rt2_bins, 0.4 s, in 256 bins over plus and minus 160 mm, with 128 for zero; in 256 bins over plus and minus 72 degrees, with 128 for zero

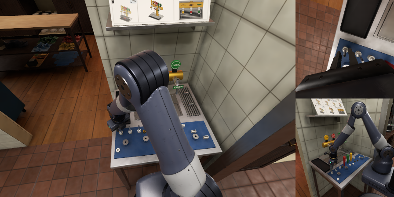R 436 250 69, 14 9 -99, 56 -83 0, 24. Base. Head -8 47. Camera 20 144 756, 67 -9 -74, -13 -99 0

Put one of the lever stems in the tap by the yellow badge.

0 128 128 128 128 128 128 241 128 128 128 128 128
